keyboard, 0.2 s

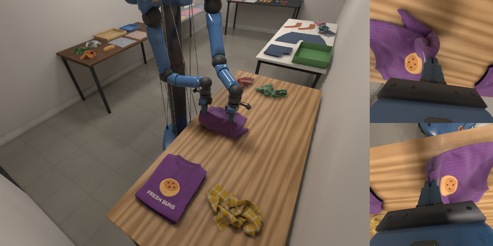R 107 838 1009, 0 100 0, 52 0 85, 5. L 270 838 908, 0 100 0, -53 0 -85, 4. Base. Camera 1798, -3 68 73, 100 4 0

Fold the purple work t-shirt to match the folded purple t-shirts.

R> a7 f20 s10 x5 L> a7 f20 s11 x4
